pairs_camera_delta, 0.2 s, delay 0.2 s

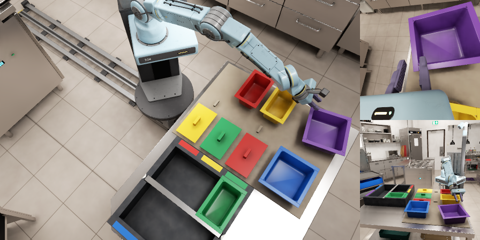R 544 -54 1082, 77 53 35, -40 83 -39, 29. Camera 1081, -6 -45 -89

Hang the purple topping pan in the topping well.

position x=+18 y=+11 z=+26 rotation rx=-0.3 ry=-0.1 rz=-0.3 grip=-29
